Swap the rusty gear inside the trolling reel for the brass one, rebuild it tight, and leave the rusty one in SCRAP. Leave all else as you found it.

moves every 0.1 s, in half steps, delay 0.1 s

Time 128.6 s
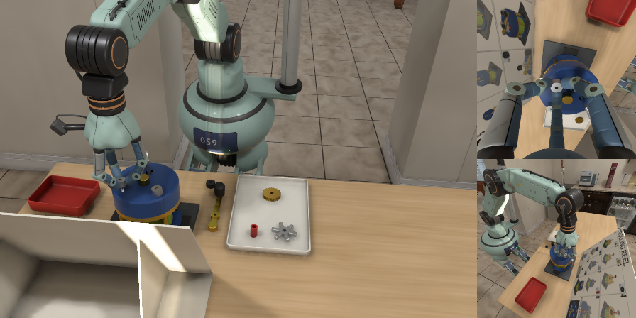C535 R445624415500600500544500590015t500484646i514509647m488508646e466555499

R485466532500584500500
R474480555500602500500
R462490578500610500500
R459498589500612500500
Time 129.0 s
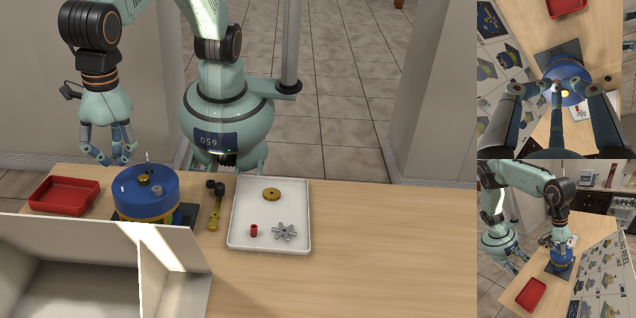C535 R441618424500600500588500547015t500484646i513509646m488507646e465548505

R457506592500614500500
R457514590500614502500
R459520589500614502500
R460530587500614500500
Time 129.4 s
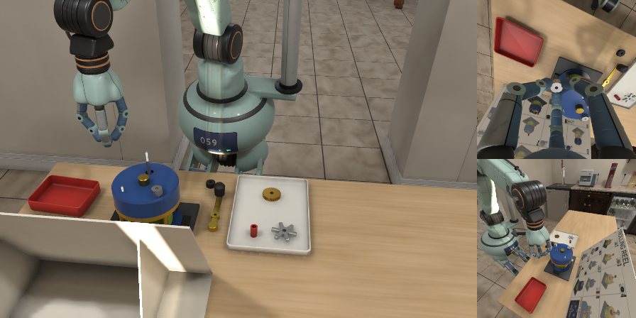C535 R431620444500600499593500463015t500484646i513509646m488507646e465536520

R461542583500614500500
R464554574500614500500
R470566566500612500500
R477578552502608500500
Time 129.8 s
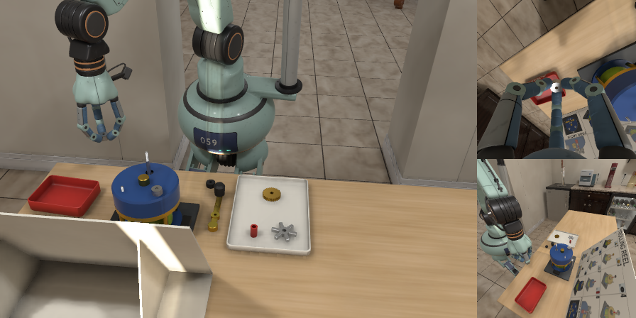C535 R424628460500600499542499409015t500484646i513509646m488507646e465532529

R482584539500606500500
R487590524500604500500
R493588514500596500500
R499576506500560500500
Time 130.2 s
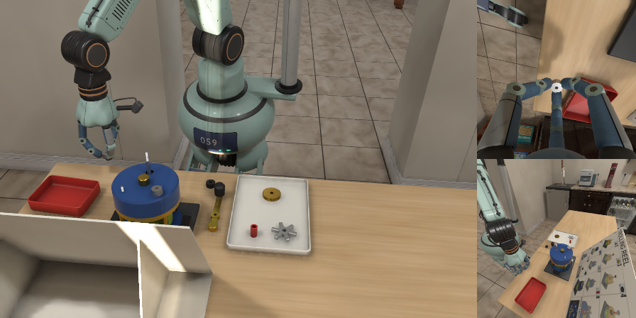C535 R420649469500600500454500411015t500484646i513509646m488507646e461534526

R500560502
R500538500
R500522498
R502510500
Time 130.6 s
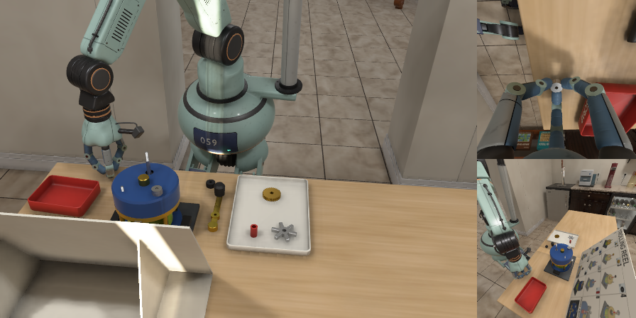C535 R420661470500600500439500421015t500484646i513509646m488507646e457538521

hold
R500500500t501510495i487493493m512494493
hold
Rt500507497i490495495m509496495
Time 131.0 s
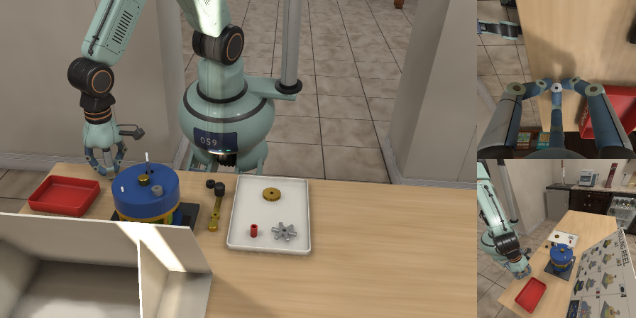C535 R420662470500600500440500420015t500484646i513509646m488507646e457539520

Rt500502499i496498499m503498499
Rt500499500i501500500m499500500
Rt500497500i503501500m498501500
R500500500t500495500i504502500m496503500
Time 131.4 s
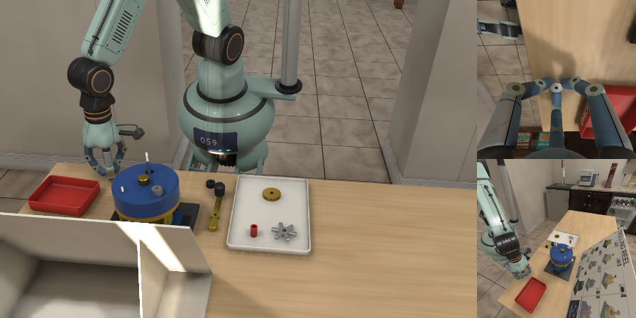C535 R420661470500600500440500420018t500482646i514509647m486508647e457539520

Rm497502500
Rt500499500
hold
R500494500
R500464500500502500500
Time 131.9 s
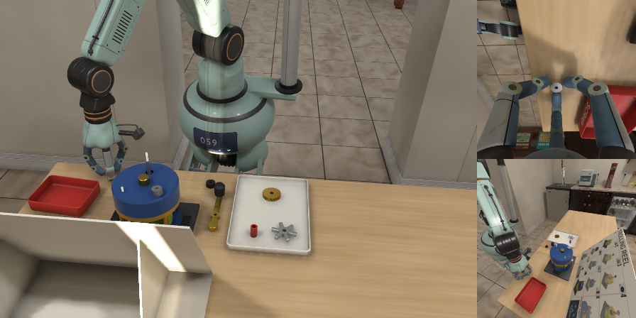C535 R420661470500600500440500420025t500479646i517511647m483510647e457539520

R500430498500506500500t500499500i501500500m498501500
R505400495500528500500i502500500
R511382485500556500500m498501500
R524378470500580500500t500499501
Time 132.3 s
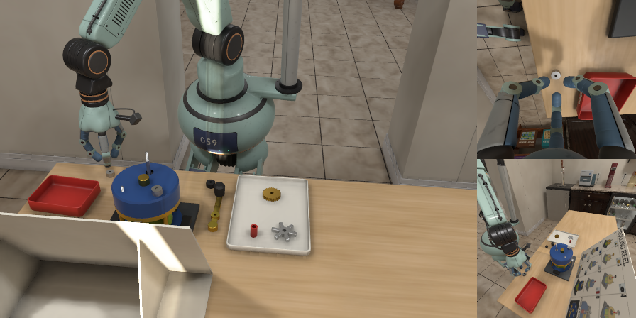C535 R420647469500600499432500426026t500479646i518511647m482511647e461534526

R534386453500596500500
R546402434500600500500
R560420421500598500500
R569438408500598500500
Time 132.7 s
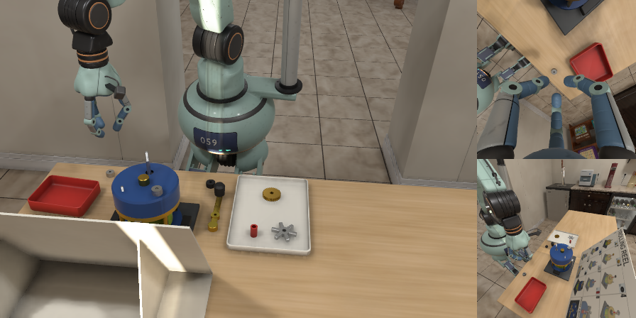C535 R427622459500600499401500485028t500478647i519511647m481511647e467530531

R573454399500598500500
R577470396498596498500
R578480394498596498500
R578490394498598500500
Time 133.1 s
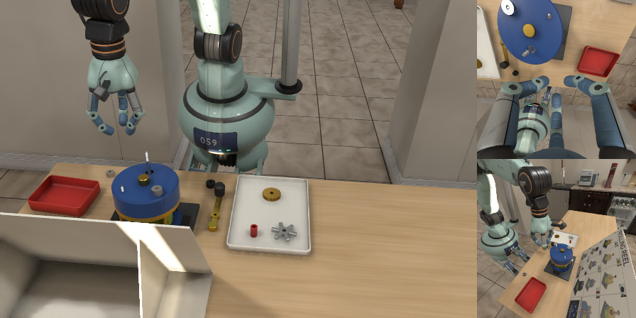C535 R443611438500600500417499555028t500478647i519511647m481511647e469536520

R577500396498598500500
R565516415498586500500
R544532443498566498500
R522550470498538498500
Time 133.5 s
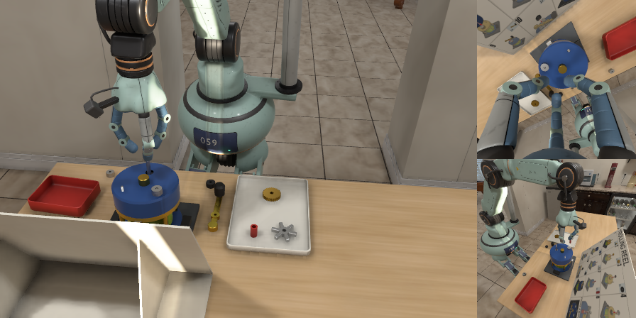C535 R459611417499600501471499596028t500478647i519511647m481511647e472549503

R506562490
R500560500
R500552500
R500538500
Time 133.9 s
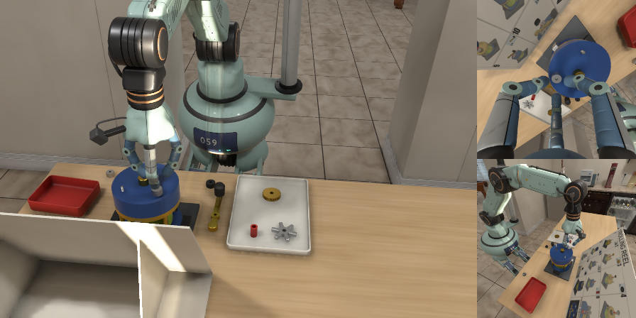C535 R462621413500600501488499599028t500478647i519511647m481511647e473553499

R498526500
R498514500
hold
hold
